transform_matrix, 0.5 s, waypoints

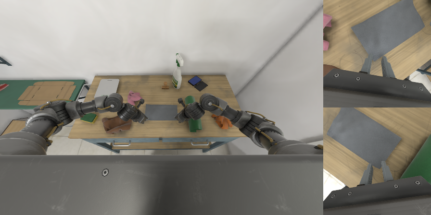R 453 -110 900, 30 30 -90, 72 -70 0, 26. L 448 111 901, 31 -31 -90, -71 -70 0, 27. Base. Head 0 59. Camera 119 0 1574, 52 0 -86, 0 -100 0
right matrix: 0.629 0.716 0.303 0.453 0.648 -0.698 0.305 -0.110 0.430 0.005 -0.903 0.900; gripper: 0.026
left matrix: 0.633 -0.710 0.308 0.448 -0.637 -0.704 -0.314 0.111 0.440 0.002 -0.898 0.901; gripper: 0.027
base: 0.000 0.000 0.000
head: -0.002 1.028

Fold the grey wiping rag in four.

right matrix: 0.633 0.713 0.304 0.461 0.641 -0.702 0.312 -0.105 0.435 -0.002 -0.900 0.879; gripper: 0.029
left matrix: 0.634 -0.709 0.308 0.456 -0.636 -0.705 -0.314 0.105 0.440 0.003 -0.898 0.880
